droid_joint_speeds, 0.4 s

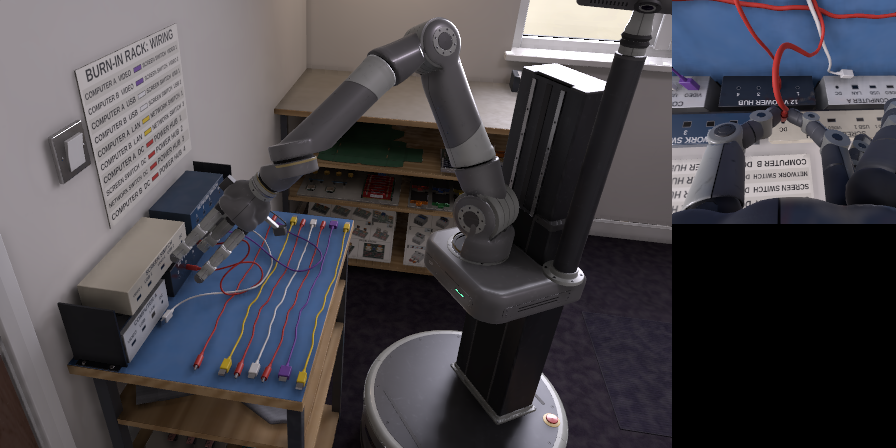R joints 66 26 72 115 -91 46 -15, 678 -134 114, 60 -31 -74, 52 85 8, 4, tips 0 -15 175, 30 125 156, 0 13 177, -30 116 165. Torso joints 534. Base. Camera 811 856 756, -34 -78 -52, -92 38 3

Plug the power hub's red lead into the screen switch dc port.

[-0.05, 0.03, -0.05, -0.02, -0.06, 0.01, 0.03, 1.00, 0.000, 0.000, 0.000, 0.000, 0.000, 0.000, 0.000, 0.000, 0.000, 0.000, 0.000, 0.000, 0.000, 0.000, 0.000, 0.000]
